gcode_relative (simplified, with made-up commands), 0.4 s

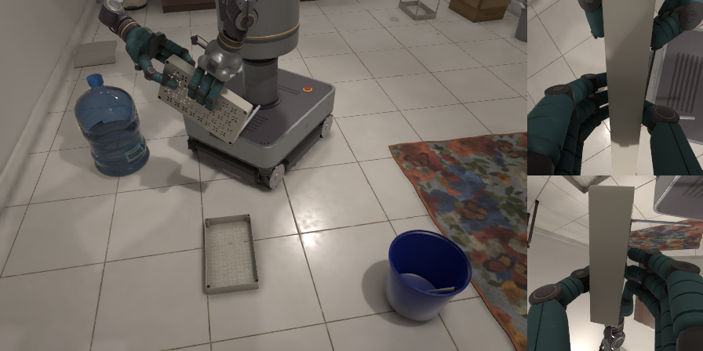R 485 -6 606, -3 86 -51, -99 -10 -11, 53, tips 0 -45 231, 37 36 234, 0 36 234, -37 34 234. L 483 116 567, 14 -43 -89, -98 -21 -6, 0, tips 0 12 231, 37 -15 233, 0 -14 232, -37 -12 232. Camera 1332 999 1291, -59 -44 -68, -58 81 -2

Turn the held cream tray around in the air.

T1 G91 G1 X1.7 Y-64.8 Z38.4 A0.0 B0.0 C0.0 S84.3
T1 M100 (thumb) 0.0 -1.7 2.4
T1 M100 (index) 0.0 10.8 -0.2
T1 M100 (middle) 0.0 9.1 0.1
T1 M100 (ring) 0.0 10.2 0.0
